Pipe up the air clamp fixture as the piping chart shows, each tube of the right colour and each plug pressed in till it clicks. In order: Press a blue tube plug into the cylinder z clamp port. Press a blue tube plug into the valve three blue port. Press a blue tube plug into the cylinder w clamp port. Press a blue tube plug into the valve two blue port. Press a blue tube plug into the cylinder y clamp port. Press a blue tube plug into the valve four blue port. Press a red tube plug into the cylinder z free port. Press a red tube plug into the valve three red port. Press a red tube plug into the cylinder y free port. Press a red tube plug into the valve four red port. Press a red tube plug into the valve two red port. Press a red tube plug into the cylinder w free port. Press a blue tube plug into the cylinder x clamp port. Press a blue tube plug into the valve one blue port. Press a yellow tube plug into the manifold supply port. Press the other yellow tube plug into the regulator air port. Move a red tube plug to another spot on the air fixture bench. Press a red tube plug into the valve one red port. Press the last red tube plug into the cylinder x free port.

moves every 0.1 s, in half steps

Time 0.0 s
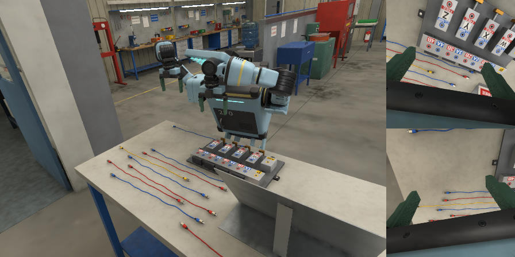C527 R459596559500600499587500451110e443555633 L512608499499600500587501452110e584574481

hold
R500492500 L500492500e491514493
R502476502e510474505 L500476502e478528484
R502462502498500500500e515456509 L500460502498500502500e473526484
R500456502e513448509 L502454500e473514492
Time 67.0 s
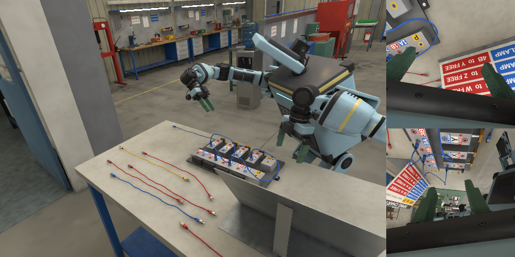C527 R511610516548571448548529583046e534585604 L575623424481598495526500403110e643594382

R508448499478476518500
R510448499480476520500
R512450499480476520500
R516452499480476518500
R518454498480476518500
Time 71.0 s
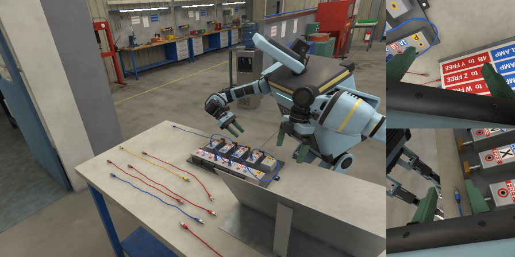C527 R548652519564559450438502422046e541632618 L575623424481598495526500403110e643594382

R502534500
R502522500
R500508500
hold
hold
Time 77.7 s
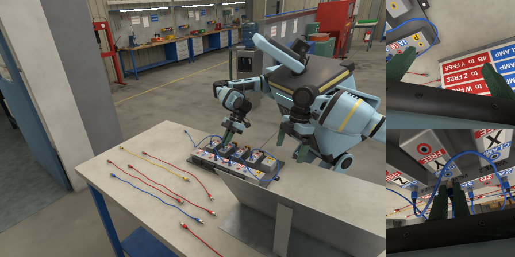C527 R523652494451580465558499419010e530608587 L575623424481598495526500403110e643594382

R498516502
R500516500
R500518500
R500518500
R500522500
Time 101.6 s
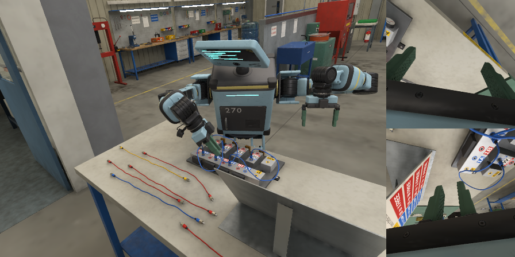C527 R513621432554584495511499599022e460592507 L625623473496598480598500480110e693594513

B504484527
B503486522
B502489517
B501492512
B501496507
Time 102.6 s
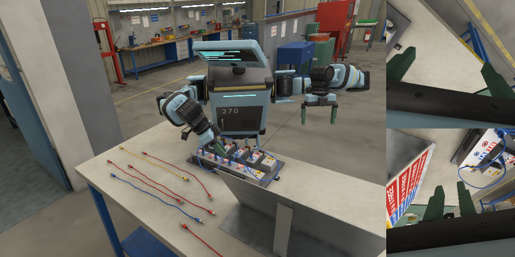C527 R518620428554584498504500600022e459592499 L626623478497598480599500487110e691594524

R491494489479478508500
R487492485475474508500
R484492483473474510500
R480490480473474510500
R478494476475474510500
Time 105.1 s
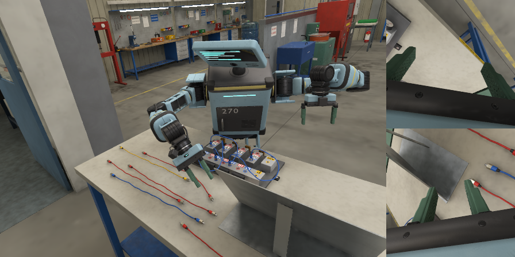C527 R498636407550571450415550486045e445607505 L626623478497598480599500487110e691594524

R500532498475476510500
R500532498473474510500
R502532500473474508500
R500532500475474508500
R500530500475474510500
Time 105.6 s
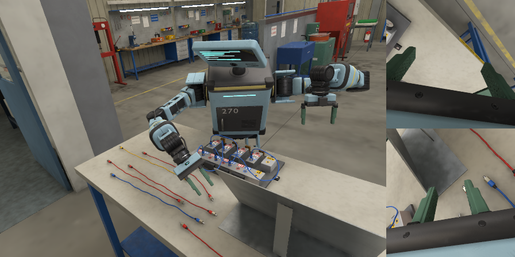C527 R498644406556563446418535455045e442616508 L626623478497598480599500487110e691594524

R500532500475474510500
R500532500473474508500
R500532500473474508500
R500532500475476510500
R502530502475474510500
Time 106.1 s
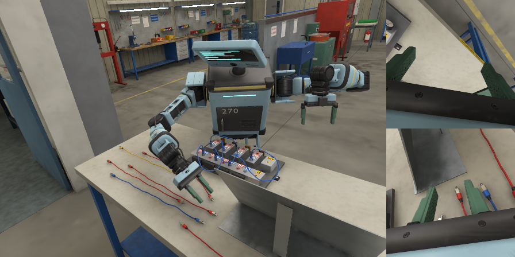C527 R498653406564554446429514431045e442625510 L626623478497598480599500487110e691594524

R500526502473474510500
R500526502475476508500
R500530500484484505500
R500532500
R500520500
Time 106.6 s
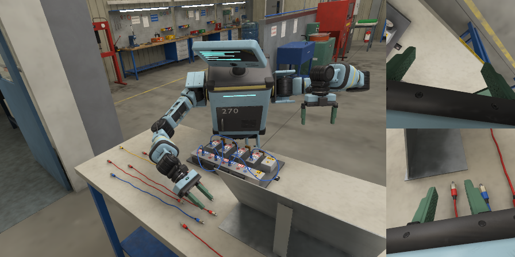C527 R498660406569550448440500420045e445632511 L626623478497598480599500487110e691594524

R500508500
hold
hold
R515520487500504500480
R526538478502508500500
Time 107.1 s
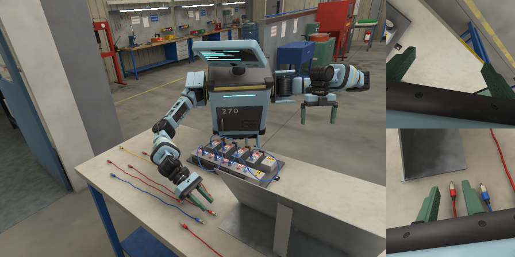C527 R500663405569550447439500421030e446633510 L626623478497598480599500487110e691594524

R523540484502506500500
R507526493
R498516500
R498508500
R500504500
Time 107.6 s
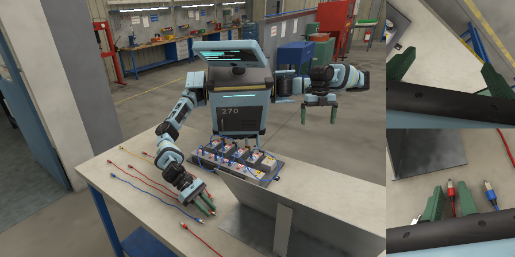C527 R502669403567550446437500422025e450636509 L626623478497598480599500487110e691594524

hold
R500502500500500500475
hold
hold
hold
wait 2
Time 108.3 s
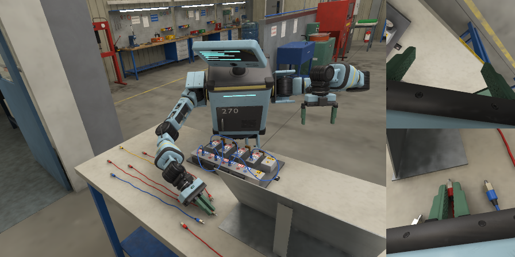C527 R502669403568550446437501422010e450636509 L626623478497598480599500487110e691594524

R501482506
R503460512502500502500
R506436518509500511500
R506426524516500521500
R504412528520500524500
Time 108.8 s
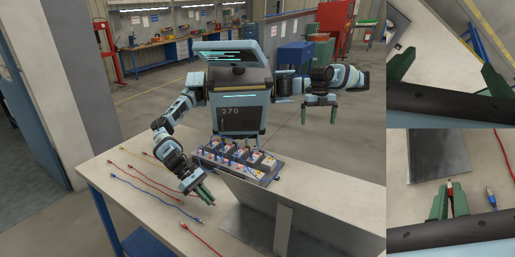C527 R503657407563558449437500423010e445627509 L626623478497598480599500487110e691594524

R505404534522500524500
R508400539522500524500
R510404547522500524500
R511414559520500524500e499420494
R515422573522500524500e496424504
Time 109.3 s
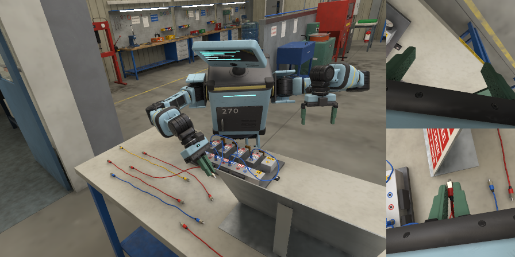C527 R505632419546580461436500423010e442605507 L626623478497598480599500487110e691594524

R516436585522500522500e497434506
R516450593522500522500
R517466599522500524500
R519472605522498524500
R522482607524498524500
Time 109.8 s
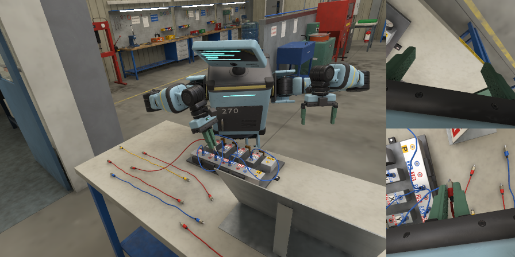C527 R508619445526594478435500424010e441590509 L626623478497598480599500487110e691594524

R520488609524498524500
R520494611524500524500
R520498611522500524500e512468501
R520500611522498524500e516468499
R520502611524498524500e522466496
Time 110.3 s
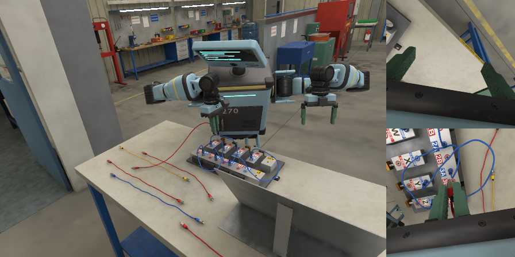C527 R512618474503600496435499424010e443582510 L626623478497598480599500487110e691594524

R520504611524500522500e524456500
R520506611524500522500e530454499
R520508611524500524500e534452499
R520514611524500524500e542454496
R520522609524500522500e545468490
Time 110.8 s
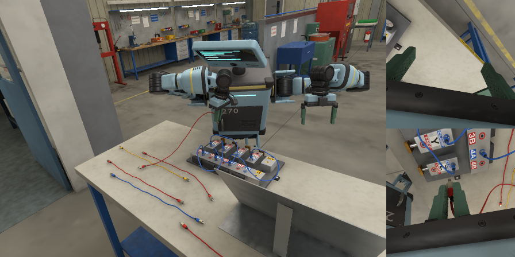C527 R516620504480597516435499424010e452569510 L626623478497598480599500487110e691594524

R519538599524500522500e548492478
R512568563524498524500e553522461
R504592526522500522500e548548454
R501586506515500513500e531548465
R500566502
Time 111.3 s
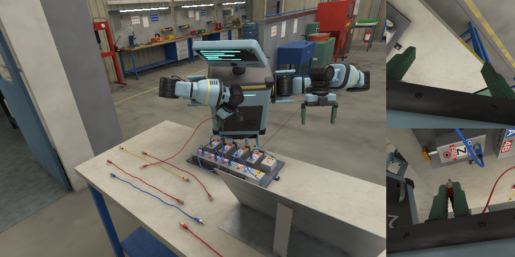C527 R518638517462586533435500424010e464575502 L626623478497598480599500487110e691594524

R500548502
R500538502
R500530502
R502522500
R500512500
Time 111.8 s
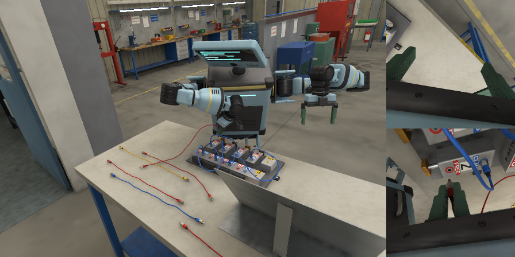C527 R518648518462586533435500424010e464581499 L626623478497598480599500487110e691594524

R500504500
hold
hold
hold
hold
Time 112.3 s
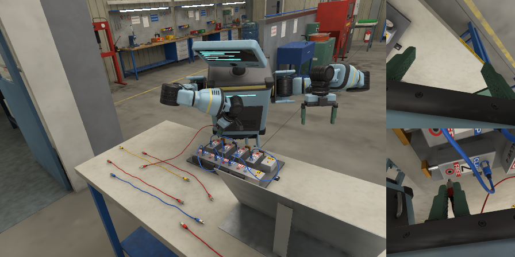C527 R518648518462587533435500424010e464581499 L626623478497598480599500487110e691594524

hold
hold
hold
R496512500500500502500
R494522501500500504500
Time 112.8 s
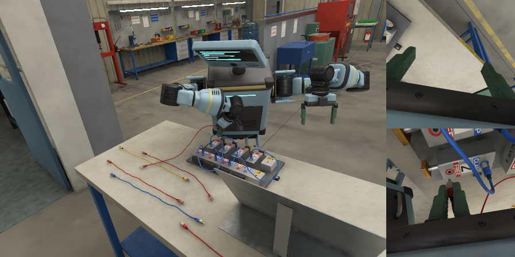C527 R518649518461586533435500424010e464582499 L626623478497598480599500487110e691594524

R496522502
R498518500
R500516500
R500518500
R500518500
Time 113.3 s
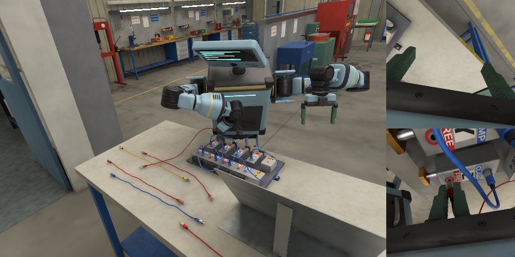C527 R517654518460586533435499424010e465585498 L626623478497598480599500487110e691594524

R500522500
R500526500
R500524500
R500522500498500498500
hold
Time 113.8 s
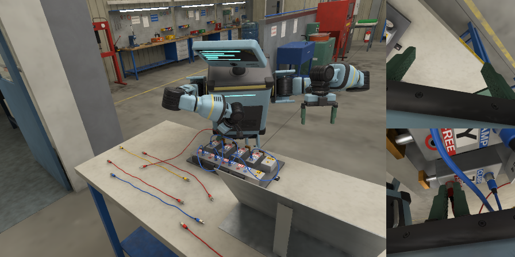C527 R517656518459585533435498424010e466586497 L626623478497598480599500487110e691594524

hold
R500520500
R500510500498500498500
R500500500
R500498500
R502498500500500500500
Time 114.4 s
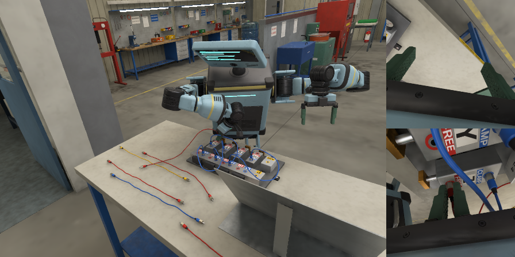C527 R517656518459585533435498424010e466586497 L626623478497598480599500487110e691594524

hold
hold
R502498500500500500512
R500500500
R500500500
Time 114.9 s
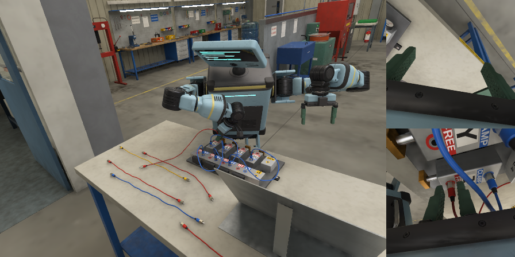C527 R517656518459585533435498424022e467586497 L626623478497598480599500487110e691594524

hold
hold
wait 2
R506488495
R513474489
R519462484e514470505
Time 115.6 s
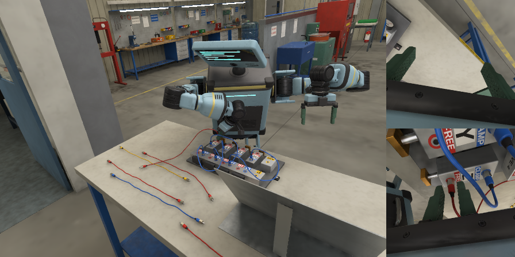C527 R519652517459585533435498424022e467585497 L626623478497598480599500487110e691594524

R522452482e520466504
R528442477e520472502
R532436475e522474502
R532434473e527458508
R530436473498502500500e532440517
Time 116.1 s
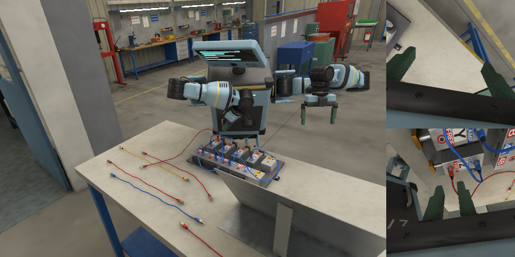C527 R527636510459585533435498424022e474575498 L626623478497598480599500487110e691594524

R528430471486510501500e528434524
R520434472478518504523e516444525
R488442473472524506500e489448531
R454456476470526507500e457454538
R430476482472524506500e437466540
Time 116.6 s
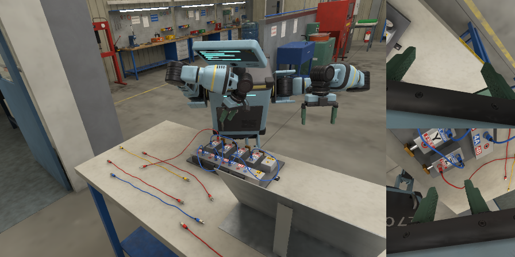C527 R524621503460589521423480440045e473560507 L626623478497598480599500487110e691594524

R422488485472524504500
R419494487472524506500
R419496487472524506500
R419496489472524506500
R419496489470524507500
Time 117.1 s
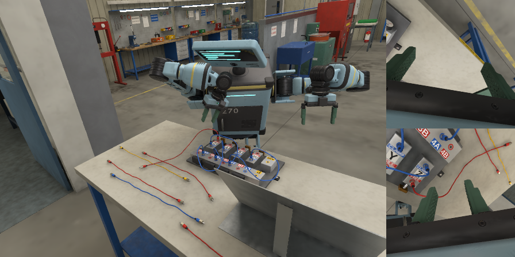C527 R502619500459591506413463467045e454556518 L626623478497598480599500487110e691594524

R421498489470524507500e442494551
R419498487472524506500e444498553
R419496489472524506500
R419498489472524506500
R419498489472524506500e441532539
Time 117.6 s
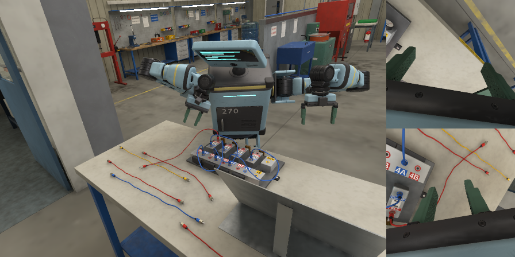C527 R480619496454589492411454498045e437557532 L626623478497598480599500487110e691594524

R419498489472524506500e441542537
R421500489470524507500e448536543
R419502491470524507500e454532548
R419500491472524506500e458532548
R421504489472524506500e458546542
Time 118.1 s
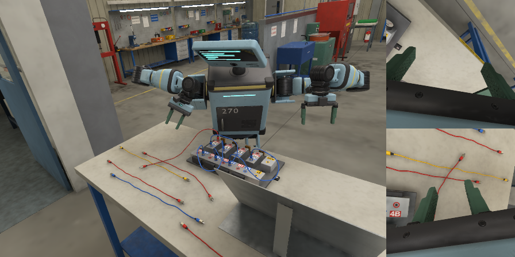C527 R458619493447582480417454531045e423567544 L626623478497598480599500487110e691594524

R421510489472524506500e459556538
R421514491472524506500
R421518493470524507500
R425524493470524507500
R429534492472524506500e477560530
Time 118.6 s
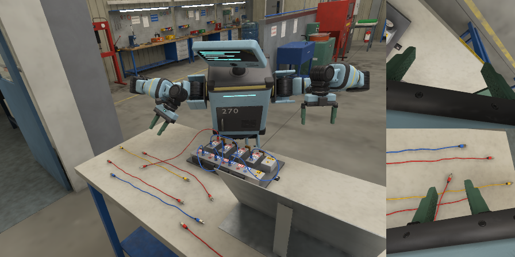C527 R437624490438573472429463560045e413582555 L626623478497598480599500487110e691594524

R435542492472524506500e480554528
R443554495472526506500
R453562496471524509500
R464568497471524509500
R472572498472524506500
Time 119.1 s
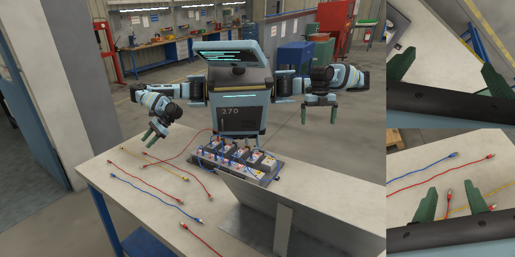C527 R424640489427561470448478583045e410594559 L626623478497598480599500487110e691594524

R480572500472522504500
R484572499470522507500
R486564501470524507500e507512463
R488554501474522504500
R490544501484514503500
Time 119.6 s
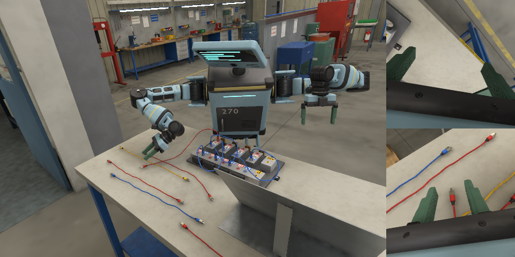C527 R420657488418550472467499594045e411599552 L626623478497598480599500487110e691594524

R492536501
R496522500
hold
hold
hold
R491522491502500496480
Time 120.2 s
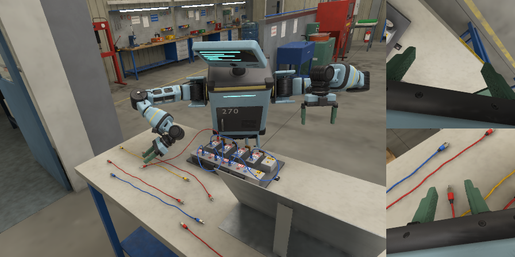C527 R419661488418550472468500595045e411601550 L626623478497598480599500487110e691594524

R484542483501500494500
R489540487
R497528494
R502516500
R500510502
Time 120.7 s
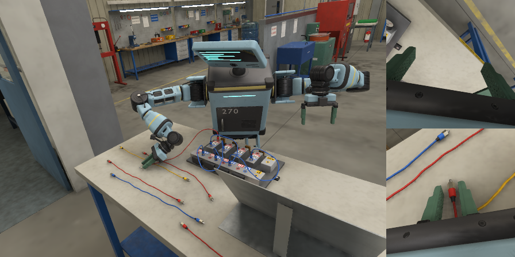C527 R417669486419552473468500595025e412603547 L626623478497598480599500487110e691594524

hold
hold
R500502500500500498474
hold
R498502502502500500500
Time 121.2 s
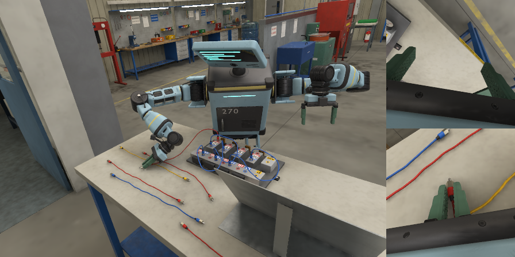C527 R417670486420553472468501595011e412603547 L626623478497598480599500487110e691594524

hold
hold
hold
R504480500
R508458499502500498500e497480510
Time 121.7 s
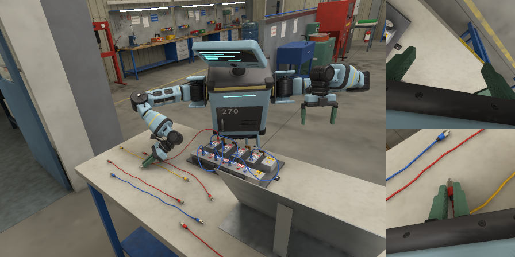C527 R418667486420553473468500595010e412603548 L626623478497598480599500487110e691594524

R514438497505498486500
R518428496512496473500
R522414496517496466500
R526404496517496466500
R532402495515494467500e502464518
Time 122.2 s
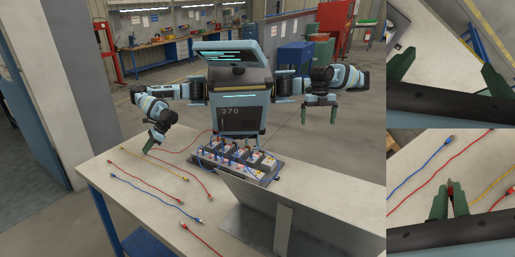C527 R423645485437575478464497593010e410596557 L626623478497598480599500487110e691594524

R538402495515494467500
R550408494517496466500
R564418492517496466500
R577436489517496466500
R589448490517496466500e524454456
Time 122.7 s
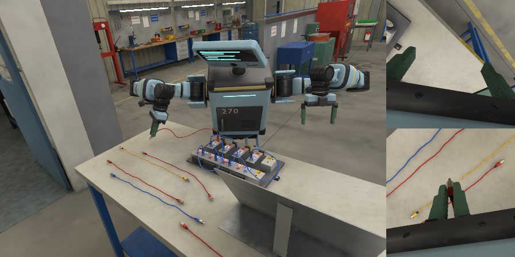C527 R440623484464593489458495590010e413585552 L626623478497598480599500487110e691594524

R597464489517494466500
R603476489515494467500
R607490488517496464500
R607496488517496464500
R607502488517496466500e530490449
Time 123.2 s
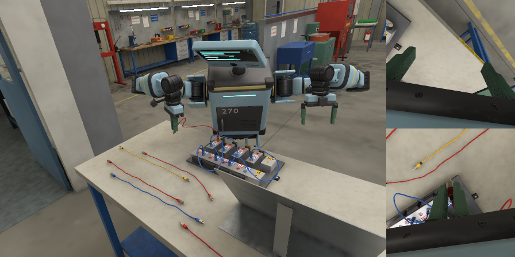C527 R469618481495600503451495587010e421578538 L626623478497598480599500487110e691594524

R608506490515496467500e532490451
R608510490515494467500e530498453
R608516490515494465500
R601528489515496465500
R591544490517496466500
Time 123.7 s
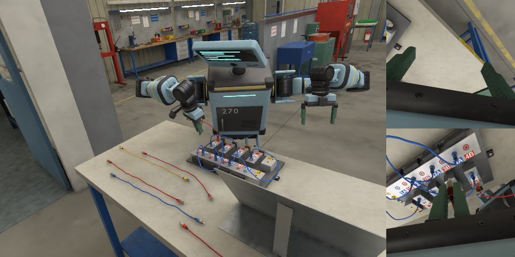C527 R497622479525595519446497584010e429579525 L626623478497598480599500487110e691594524

R558574495517496466500
R522594500515496469500
R500588502508498479500
R496568500
R498550500e498512500
